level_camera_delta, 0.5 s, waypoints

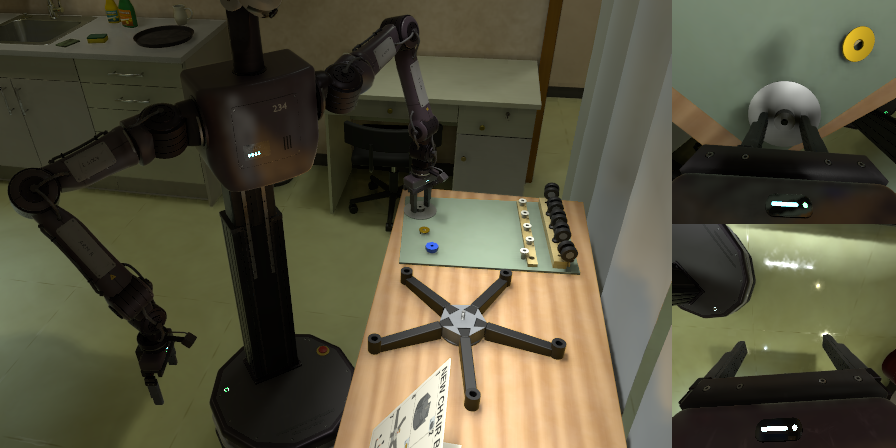R -455 1126 973, 0 100 0, -5 0 -100, 110. L 232 1101 1652, 1 100 0, -82 1 -58, 45. Base. Camera 1127, -2 58 82, 100 4 0

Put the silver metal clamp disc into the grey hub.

R500500500 L500500500500501500456 B500500500
